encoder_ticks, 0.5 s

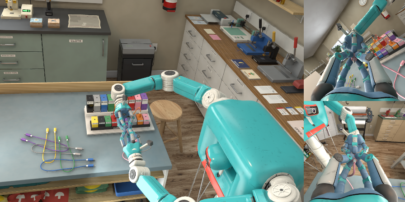R joints 36 74 -39 86 155 -78 43, 426 -305 226, -9 96 -26, 72 -12 -68, 6, tips 0 -9 122, 10 0 123, 0 10 122, -10 0 123. L joints 67 -2 -79 58 -137 -30 -66, 424 -279 219, 7 -96 25, -100 -7 0, 10, tips 0 11 124, 12 0 124, 0 -13 124, -12 0 124. Torso joints 514. Base. Camera 670 744 1123, -26 -79 -56, -97 23 12
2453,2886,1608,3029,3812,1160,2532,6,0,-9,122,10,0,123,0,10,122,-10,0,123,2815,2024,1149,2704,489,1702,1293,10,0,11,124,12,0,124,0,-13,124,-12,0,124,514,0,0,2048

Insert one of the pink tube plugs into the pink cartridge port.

2376,2981,1735,3002,3706,1040,2560,0,0,15,104,-26,0,91,0,-24,92,24,0,92,2792,2066,1151,2762,489,1712,1276,30,0,21,124,22,0,123,0,-22,123,-21,0,123,514,0,0,2048
